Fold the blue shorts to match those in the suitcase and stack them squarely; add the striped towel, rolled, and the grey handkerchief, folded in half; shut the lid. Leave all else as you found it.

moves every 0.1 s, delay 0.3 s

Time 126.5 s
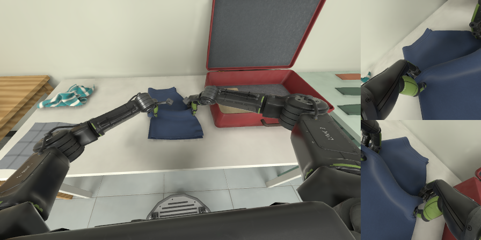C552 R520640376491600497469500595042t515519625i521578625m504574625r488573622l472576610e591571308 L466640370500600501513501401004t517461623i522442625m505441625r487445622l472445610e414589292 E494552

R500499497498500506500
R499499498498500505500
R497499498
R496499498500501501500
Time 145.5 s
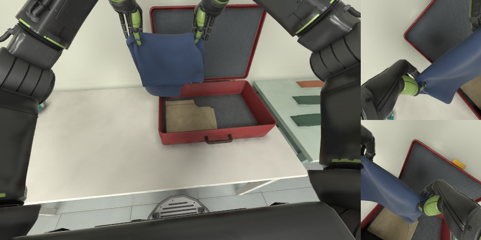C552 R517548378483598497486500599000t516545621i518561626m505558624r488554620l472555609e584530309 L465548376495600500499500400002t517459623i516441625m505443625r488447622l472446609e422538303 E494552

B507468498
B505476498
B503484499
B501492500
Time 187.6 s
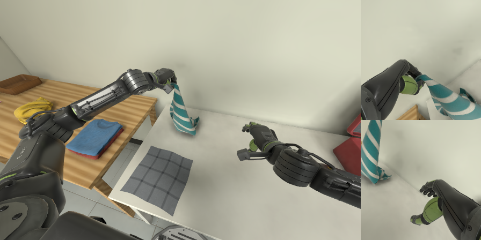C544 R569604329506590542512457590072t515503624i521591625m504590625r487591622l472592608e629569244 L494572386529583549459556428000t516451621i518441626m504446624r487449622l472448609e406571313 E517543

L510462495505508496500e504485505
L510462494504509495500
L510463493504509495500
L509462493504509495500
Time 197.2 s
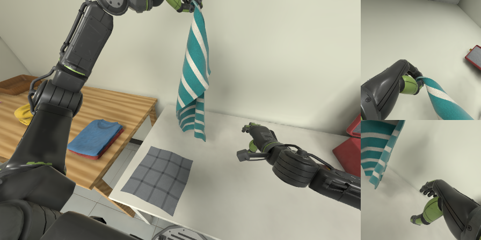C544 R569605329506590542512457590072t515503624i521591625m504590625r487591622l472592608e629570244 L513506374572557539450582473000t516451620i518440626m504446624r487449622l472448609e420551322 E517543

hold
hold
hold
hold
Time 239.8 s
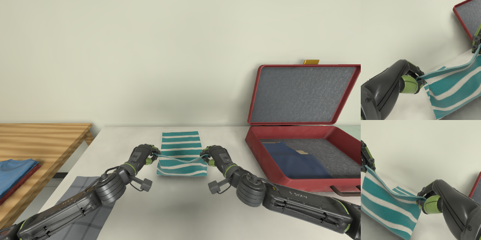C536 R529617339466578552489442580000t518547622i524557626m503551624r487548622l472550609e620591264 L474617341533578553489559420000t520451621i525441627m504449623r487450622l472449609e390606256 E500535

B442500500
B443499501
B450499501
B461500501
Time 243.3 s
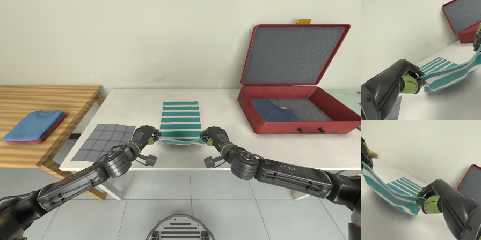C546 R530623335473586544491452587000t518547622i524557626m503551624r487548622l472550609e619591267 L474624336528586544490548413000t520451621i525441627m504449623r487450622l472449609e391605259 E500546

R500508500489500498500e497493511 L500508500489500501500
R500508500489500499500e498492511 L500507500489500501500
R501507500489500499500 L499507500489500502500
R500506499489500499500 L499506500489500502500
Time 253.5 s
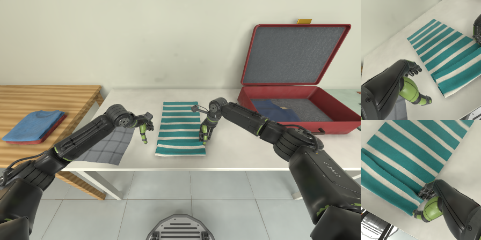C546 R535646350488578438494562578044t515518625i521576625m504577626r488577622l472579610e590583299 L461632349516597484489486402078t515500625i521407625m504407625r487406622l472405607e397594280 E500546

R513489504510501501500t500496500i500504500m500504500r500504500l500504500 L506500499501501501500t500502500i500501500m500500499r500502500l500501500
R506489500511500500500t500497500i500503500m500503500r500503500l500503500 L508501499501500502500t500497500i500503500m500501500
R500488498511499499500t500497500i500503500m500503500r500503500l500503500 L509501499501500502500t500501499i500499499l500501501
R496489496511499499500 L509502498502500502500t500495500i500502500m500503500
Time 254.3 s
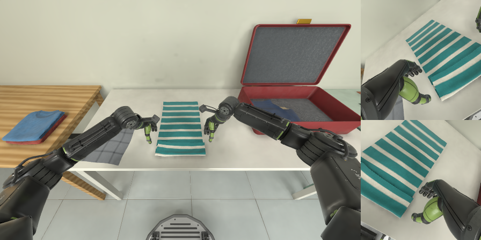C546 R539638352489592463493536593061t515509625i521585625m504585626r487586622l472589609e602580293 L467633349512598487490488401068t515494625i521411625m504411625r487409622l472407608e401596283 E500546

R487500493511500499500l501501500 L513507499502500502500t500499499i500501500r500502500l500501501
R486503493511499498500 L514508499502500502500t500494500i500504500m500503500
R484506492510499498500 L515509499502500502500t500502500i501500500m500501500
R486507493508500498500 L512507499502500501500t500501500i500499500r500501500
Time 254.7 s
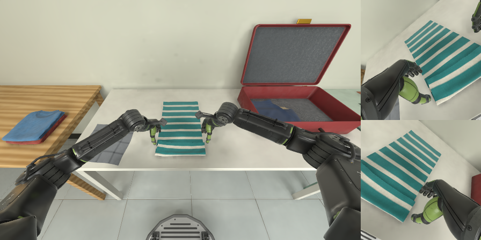C546 R535637351491597480493520598065t515507625i521587625m504587626r487587622l472589609e604580291 L472636350509599490490491401066t515493625i521413625m504412625r487411622l472408608e405599284 E500546

R490505495506500499500 L508505499502500501500m500499500l500499500
R495502497 L504502499
hold
hold
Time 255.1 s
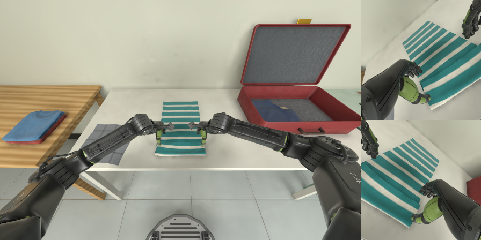C546 R529639349493599491492508599065t515507625i521587625m504587626r487587622l473588609e603583291 L477639350507599492490493401065t515494625i521413626m504413625r487412622l473411609e409601285 E500546

R500502499 L499502499t500499500
R500505498501500500500t500499500i500499500l499501500 L500506499r500501500l500501500
R500509497501500499500t501504500i500497500m500498500 L500509499501500500500t500495500i500502500m500502500
R500512496502500499500t500501500i500499500m500499500r500499500l499500500 L501511498t500501500i500499500m500501500r500502500l500501500
R500514496t500505500i500497500m500498500 L500513498502500501500t500494500i500503500m500502500r500501500
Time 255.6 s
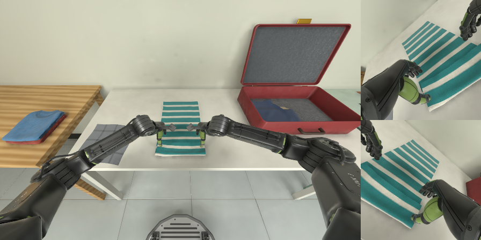C546 R529640349493599492492507599065t515507625i521587625m504587626r487587622l473588609e602585291 L477640350506600493490494401066t515494625i521412625m504413625r488412622l472410609e409602285 E500546

R500513497501500499500t500499500i500499500m500499500l500499500 L500513499t500500499i500500499m500501500r500501500
R500513498501500499500i500501500 L500513499t500495500i500502500m500501500
R500513499 L500512499501500500500t500503500e500502498
R500511499501500500500m500501500 L500510499
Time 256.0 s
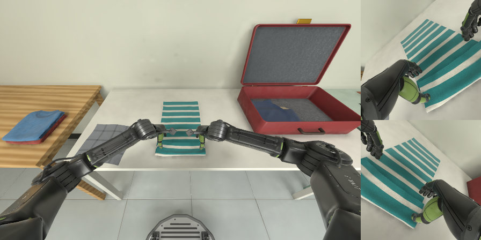C546 R529646348495600495492505600060t515510625i521584625m504585626r487587622l472588609e602588289 L478646350505600495490495401060t515490625i521414625m504414625r488413622l473412609e410604283 E500546

R500507499 L500507499
R500503499
L500500499
hold
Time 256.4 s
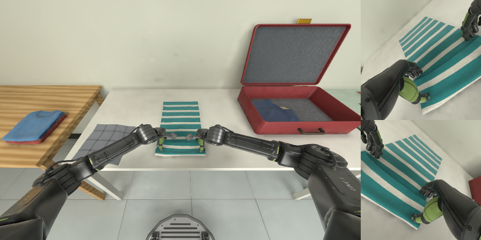C546 R529652348495600496492504600062t515508625i521585625m504585626r487587622l472588609e601591288 L477651350505600496490496401061t515491624i521415625m504415625r488414622l473412609e410605282 E500546

hold
R500500499504500501500t500500499e502499499 L500500499504500500500
R500501498507500501500 L500501498508500500500
R501500498506499500500 L500501498506500500500
hold
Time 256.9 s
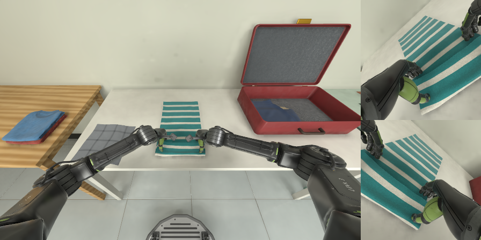C546 R529652348495600497492503600062t515508625i521585625m504586626r487587622l472588609e601590288 L478652350505600496490497401062t515492624i521415625m504415625r488414622l473412609e410606282 E500546

R500501499500500500500
R500501500
Rt500500501 L500499499
hold
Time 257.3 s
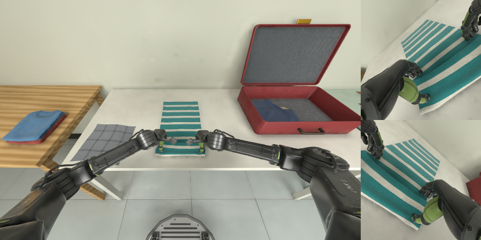C546 R529653348495600503491496600062t515508624i521586625m504586626r487587622l472588609e602591287 L478653350505600503490504401062t515492624i521415625m504415625r488414622l473412609e409607280 E500546

Rt500502501r500496500l500497500 Lt500499500r500505500l500505500
R500500497t500511499i500495500m500497499r500493500l500494500 L500500498t501492500i500504500m500502500r500506500l500507500
R500501496501501500500t501521498i500490500m500494499 L500500497t500495500m500505500r500504500l500504500
R500501496t500501500i500499500m500499500r500496500l500497500 L500499496t501489500i500505500m500503500r500503500l500502500
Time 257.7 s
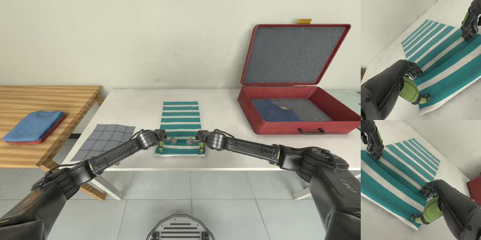C546 R529653348495600503492497600062t515508625i521586625m504586626r487586622l472587610e602591287 L478653350505600503490503401062t515492624i521415625m504415625r488415622l473413609e409607280 E500546

R500500496t500511498i500492499m500494499r500494500l500495500 L500499496t500497500i500504500m500504500
R500500497t501522495i500485498m500489499r500493500l500494500 L500499497t501490499i500506500m500503500r500505500l500505500
R500500496t502528492i500482497m500488498r500495500 L500499497t501477495i500513498m500508499r500506500l500506500
R500500497t502519495i500488498m500491499r500494500l500494500 L500499496t503465489i500520496m500512497r500506500l500506500
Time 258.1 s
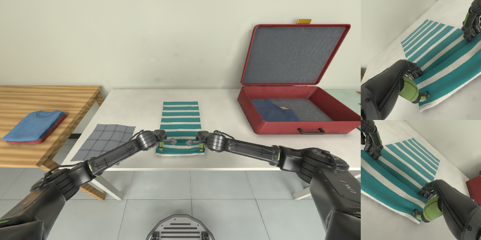C546 R529653347494600503493496600047t515519624i521580625m504582625r487579622l472581609e602592287 L478653349505600503490503401050t515484624i521420626m504418625r488420622l473418609e409607280 E500546

R500499496t500506499m500494500r500494500l500493500 L500499496t502473491i500516496m500511497r500506500l500506500
R500499496t499496502i500499500m500498500r500497500l500496500 L500499496t501491497i500508498m500508499r500508500l500507500
R500499496t499487504i500503501m500501501r500501500l501500500 L499500496t500501502i500505500m500504501r500507500l500507500
R500499496t498481505i500507502m500503502r500503500l500503500 L500500496t499506503i500502500m500501501r500503500l500503500
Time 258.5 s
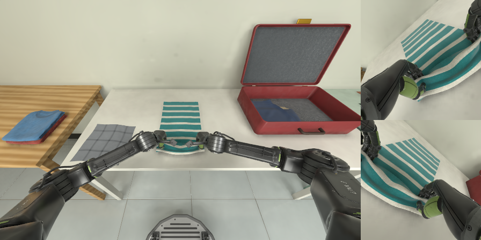C546 R529653345495600503492496600008t517543619i521564623m504568624r487570622l472572609e603592286 L478653347505600503490504401007t517455617i521436623m504431623r488428622l472426609e408607279 E500546

R500499497t499483504l500503500 L500499497t498514505i500497501m500497501r500498500l500498500
Rt499486503 L500499498t498518504i500492501m500495501r500495500l500495500
R500500498t499489502m500501500 Lt499515503l500495500
Rt499491501 L500499499t500510502i500496501m500498501
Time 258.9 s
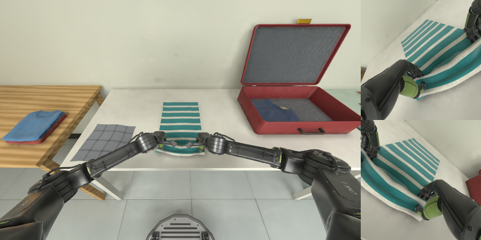C546 R529653344495600504492496600027t515528623i521570625m504570625r487571622l472573609e603592286 L478653346505600503490504401012t516462621i521437624m504433624r488433622l472431609e408607278 E500546

Lt500507502l500499500
Lt500505501
Lt500504500
hold
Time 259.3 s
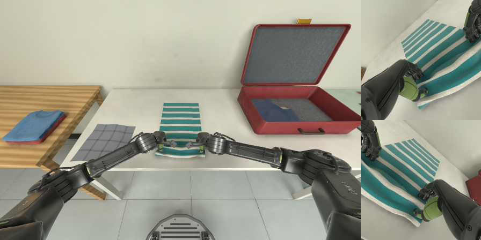C546 R529653344494600504492496600035t515520625i521571625m504571625r487572622l472573609e603592286 L478653346505600503490504401033t515477625i521429625m504429625r488429622l472426609e408607278 E500546

R500500498t500497500 L500498499501499499500
R500499498501499500500t500500501i500498500m500497500r500497500l500498500 L500497499502499499500t499500500i500502500m500503500r500502500l500502500
R500499497t501506499i500497499m500498499r500493500l500494500 L500497498t500494499i500503499m500502499r500506500l500506500
R500499496501500500500t500502500i500498500m500498500r500497500l500497500 L500498497t500499500i500502500m500501500r500503500l500503500
R500499496t500505499i500499500m500499500r500495500l500495500 L500498496t500495500i500503500m500503500r500502500l500503500
R500499497t501516496i500493498m500496499 L500498496i500503500m500504500r500503500l500503500
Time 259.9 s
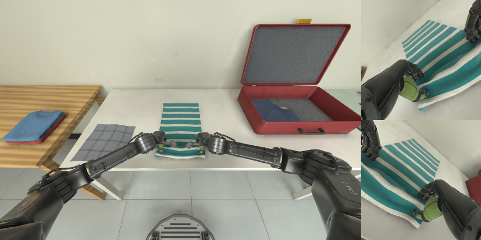C546 R529653344495600504492496600035t515520625i521570625m504570625r487571622l472573609e603592285 L478652346506600504491505400034t515479624i521430625m504430625r488429622l472427609e408608278 E500546

R500499496t503529491i499485496m500492498l500496500 L500499496t500496500i500505500m500505500
R499499496t504532487i499483495m500490497r500498500 L500499496t500496500i500504500m500505500r500505500l500505500
R499499496i499487496m501491497r500497500l501497500 L500499496t500496500i500504500m500504500
R500498497t502519491i500486495m501493498r500496500l501496500 L500498497t500496500i500505500m500505500r500505500l500505500
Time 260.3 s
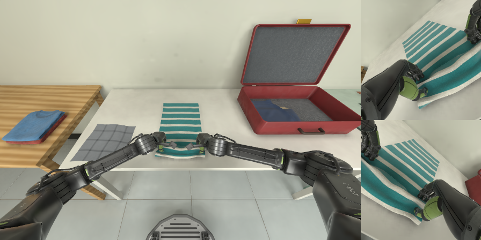C546 R529653343495600504492495600016t516533622i521564624m504566624r487564622l472566610e604592285 L478652345506600505491505401024t515474624i521434625m504434625r488435622l472433609e407608277 E500546

R501498497t502519491i500485495m500493498r500496500l500496500 L500498497t500496500m500504500
R500498496t502520490i499484494m500493498r500497500l500496500 L500498496t500496500i500505500m500505500r500505500l501504500
R500498496t502521489i499483494m500492497r500497500 L500499496t500496500i500504500l501503500
R500498496t502522489i499482494m500492497r500497500l500497500 L499499496t500496500i500505500m500505500r500504500l500505500
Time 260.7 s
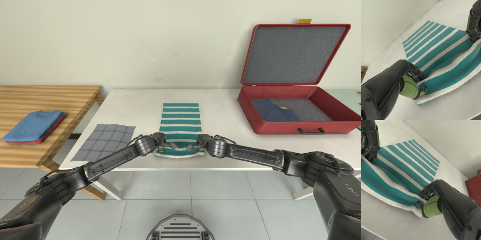C546 R529653342494600505492495600002t517543620i521560624m505560623r487561622l473563610e604593284 L478652344506600505491505401015t515469624i521439625m504439625r488439622l472437609e407608277 E500546

L499499496t500495500i500506500m500505500r500506500l500505500
R500499498i499481493m501492497 L500498497t500495500i500506500m500505500r500506500l500505500
R500499498t503524488m501491497r500498500l500498500 Lt500493500i500507499m500506500r500506499l500506500
Ri500480492 Lt500496499i500507498m500507499r500504499l500505500
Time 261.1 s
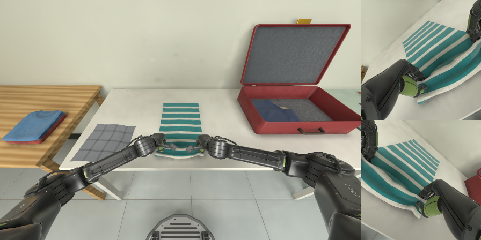C546 R529652340494600505492495600001t517543621i520560625m504559624r487556622l472558610e605593284 L477651342506600505491505401006t515466625i521444626m504445626r488445622l472443609e406608276 E500546

Lt501485496i499509497m500505498
Rt503525487m500490496r500499500l500499500 Lt503471489i497516493m501509495
Ri499479492 Lt505459480i496522489m501512493r500501500
Rr500499500 Lt506458478i499524488
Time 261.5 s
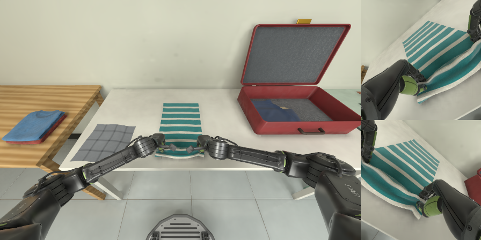C546 R529652340494600505492495600001t517543621i520560625m504558624r487555622l472556610e605593284 L478651342506600505491505401003t515466626i522448626m504448627r487452621l472450610e406608276 E500546

Rm501490496r500499500l500499500 Lt507459479
Rt503526486i501478491r500498500
Rm501490496l500499500 Lt506459479m504512493
R500497499499500500500t502527486 L500498499499500500500
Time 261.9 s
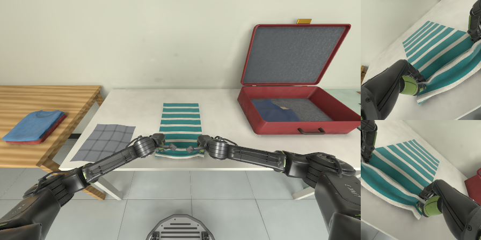C546 R529652340494600505492495600001t516543621i519560626m503557624r487554622l472555610e605593284 L478651342506600505491505401001t514464625i521448626m501449626r487453621l472451609e406608276 E500546

R499495498497500500500i492481492m501489495l500499500 L500496498497501500500m503513493
R499493498494500500500t503527486i491484493r500499500 L500493497494501501500
R500491497491500499500t504527486i493482492m501488495l501499500 L499491496491500501500
R500490497490500499500 L500491496490500501500
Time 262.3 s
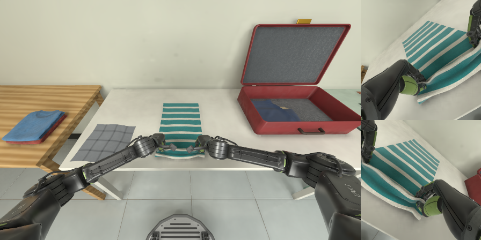C546 R529652340494600503492496600000t516543621i529555625m504558625r487552622l472554610e605592284 L478651342506600504491504400000t515463625i522448626m506448627r487453621l472451609e406608276 E500546

R499491497490499499500l500499500 L500493495489500501500
R499494495489499499500t505527486r500499499 L500494495489501502500
R500495495489500499500i491484493 L500495495489501501500
R500496495489500499500m500487494r500499500 L500495495490500501500
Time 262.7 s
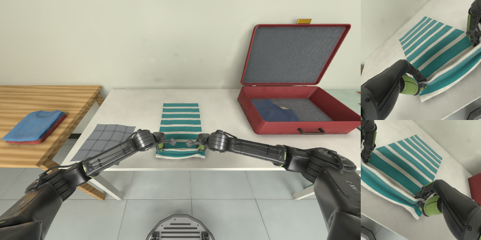C546 R529649338495600492492507599000t515544621i528555625m504558626r487551622l473553610e604590286 L478648340505600492491493401000t516464625i522448626m508449627r487453621l472451609e407606279 E500546

R500496495489500499500i494482492m501486494l500499500e495492509 L500496494490500501500e505493511
R500497495489500499500i498480491r500499500 L499497494489500502500
R500497495489500499500t509527486 L499498495489500502500
R500498496489500499500t507527485 L500498496489500501500
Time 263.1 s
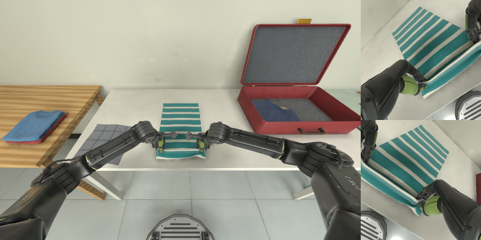C546 R528647336497596474492526596000t510545621i521556625m502559626r487550622l472552610e602586290 L478646337503597474490475404000t516464626i522448626m508449627r487453621l472451609e410603285 E500546

R500499497490500499500i491485493m500484493r500499500l500499500 L500499496489500501500
R500500497490500499500 L500500496489500501500
R501500497489500499500t507527485 L500500497489500501500
R501501498489499499500i496482491 L499501498489500501500
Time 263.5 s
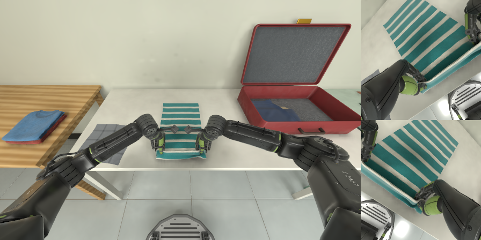C546 R528646333498591458493542591000t513545622i528552624m505559627r487549622l472551610e599585293 L478645334501591458491459409000t516464626i522448626m508449627r487453621l472451609e413601288 E500546

R501503499489499499500 L499502499490500501500
R500504499489500499500i496482492 L498504499490500502500
R500504499489500499500 L499504499489500502500
R500504500491500499500i494483492 L499504499491500501500
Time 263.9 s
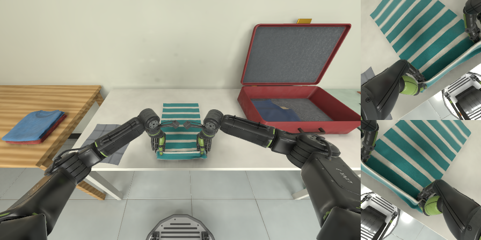C546 R528646332499583444493556583000t510545621i524553625m504560627r487549622l472551610e594585296 L478646333500583444492444418000t516464626i522448626m508449627r487453621l472451609e418600291 E500546

R501503500494500499500t508528485r500499500 L500503499493500501500
R501501499496500499500
Ri497482491 L499500499499500500500
hold
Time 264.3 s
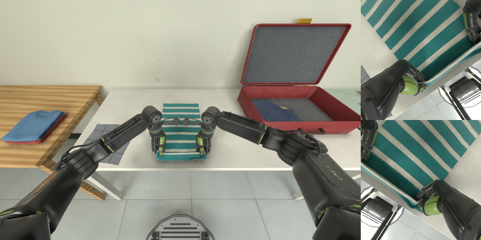C546 R528648331500574433494567574000t511545621i524553625m505559627r487549622l472551610e590586297 L478647332499574433493433426000t516464626i522448626m508449627r487453621l472451609e421600293 E500546

hold
hold
R501500500501500500500 L499500500
R501501500 L499501501
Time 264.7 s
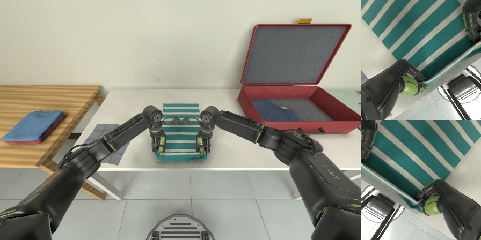C546 R528648331500571430494570571000t510545622i524553625m505560628r487548622l472551610e589586298 L478648332499572430493431428000t516464626i522449626m508449627r487453621l472451609e423600294 E500546

R501502501501500501500 L499502501501500500500
R501502502501501501500 L499502501
R501502502501501501500 L498503502501499499500
R501503501502501501500 L499503502
R501502501504501501500 L499502501503499499500
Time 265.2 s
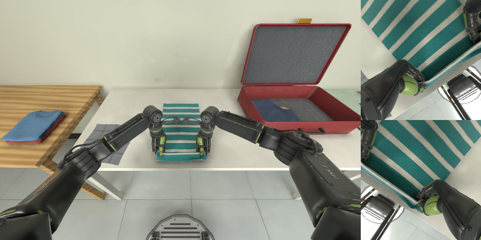C546 R528649332500572430494569572000t510545622i524553625m505560628r487548622l472551610e589586298 L478648333499572431493431428000t516464626i522449626m508449627r487453621l472451609e423600294 E500546

R501501500505501501500 L499501500505499499500
R501500499507500501500t508520491i496487494m500487494r500502500l500502500 L499500500507499499500t503467485i498517492m496509494r500497500l500498500
R501499499508500501500t506503499i497496498m499493496r500507500l499507500 L499499499508500499500t501485494i499505497m496501497r500493500l499494500
R501499499508500501500t505492503i498504500m499498498r500511500l501506500 L498499499509500499500t500499498i500493500m498495498r500489501l500491500
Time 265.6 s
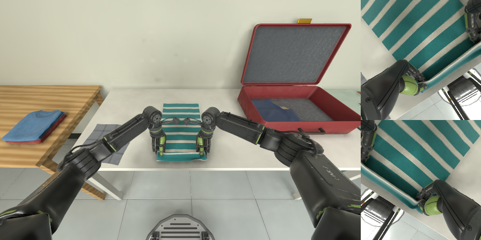C546 R528650333497574433494567574000t510545622i524553625m505560628r487548622l472551610e591587297 L478650334501574433493433426000t516464626i522448626m508449627r487453621l472451609e422601293 E500546

R501499499508500500500t506488503i497506500m500499497r500510500l501507500 L499499499508500499500t501500499i501496499m499496499r500492500
R501499499508500500500t506488503i497505500l500506500 L499499499508500500500t500503500i500494499m499494500r500493500l501494500
R500499499509500501500t503491501i497505500m501503499r500503500l500506500 L500498499508500499500t500505500i500494499m499493500r500495500l500494500
R500499499509500501500t500497500i499502500e508497496 L500499499508500499500i500496500m500496500l500495500
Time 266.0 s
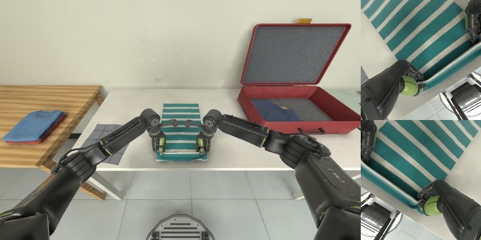C546 R529651334496581442493558581003t512540623i523557626m503559626r487557622l472557610e594587295 L477650334503581442492442419005t515463624i521443626m505444625r487444622l472444609e418602290 E500546

R499498499508500501500i501502500m500503501r500502500l500503500 L500499500508500499500t500504500i500498500m500498500r500497500l500496500
R500498500508500501500i501501500 L500498500508500499500t500502500
R500499500508500501500t499499500i501502500m500503500r500503500l500503500 L500498500508500499500t500502500i500498500m500498500r500497500l500497500
R500498501508501501500i500502500m500502500 L500499501508500499500
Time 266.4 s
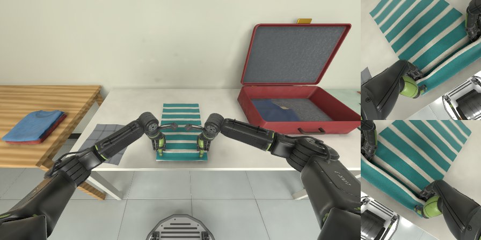C546 R529651334496588453492547588016t516531625i520562625m505561625r487561622l472563610e598586293 L477651335503587452492452413015t515468624i521437625m504438625r487438622l472437609e415603287 E500546

R500498501508500501500t500496500i500504500m500504500r500504500l500504500 L500499501508500499500t500504500i500496500m500496500r500496500l500496500
R500499501508500500500 L500498501508500500500
R500499502508500500500t500495500i500504500m500504500r500504500l500504500 L500499501508500500500t500505500i500496500m500496500r500496500l500496500
R500498502507500500500i500503500m500503500r500503500l500503500 L500499502508500500500r500497500l500497500
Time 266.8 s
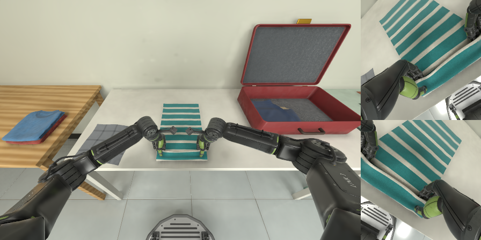C546 R529651335494593463492536593019t515530625i521564625m504564625r487565622l472567610e601587291 L477650336505593463491463408019t515470624i521436625m504436625r487435622l472433609e412604285 E500546

R500498502507500500500t500497500i500503500m500503500r500503500l500503500 L500499502507500500500t500503500i500497500m500497500r500497500l500497500
R499499502506500500500 L500499502506500500500
R499499501504500500500 L500499501504500500500
hold
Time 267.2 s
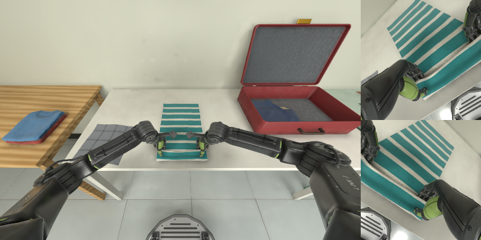C546 R529651337494596474492526596029t515525625i521569625m504569625r487569622l472571610e602588289 L477650338505596474491474404029t515475624i521431625m504431625r487431622l472429609e410605283 E500546

hold
hold
hold
hold
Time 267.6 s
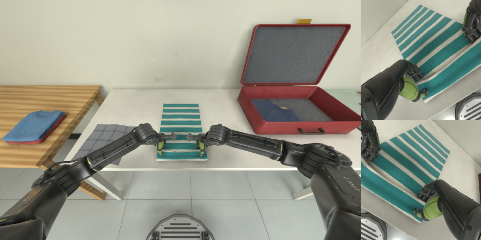C546 R528651338494598479492521597031t515524625i521570625m504570625r487570622l472572610e602588289 L477650339505597478491479403031t514476624i521430625m503430625r487429622l472428609e410605282 E500546

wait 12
R501492499500499499500t500495500i500505500m500505500r500505500l500505500 L500492498501501500500t501505500i500496500m501496500r500496500l500495500
R501484497 L499484497501502500500t501506500i500494500m501494500r500494500l500494500
R501476492500497500500t500490500i500509500m500509500r500509500l501509500 L498477492500503500500t500510500i500491500m500491500r500491500l500491500e492490504
R502473485500496500500t500496500i500504500m500504500r500504500l500504500 L498474485500504500500t500505500i500495500m500495500r500495500l500495500
R503475479500496500500t500491500i500508500m500508500r500508500l500508499 L498475477500504500500t500508500i500493500m500492500r500492500l500493500
R503481473500496500500t500496500i500504500m500504500r500504500l500504499e513490494 L498480471500504500500t500505500m500495500r500495500
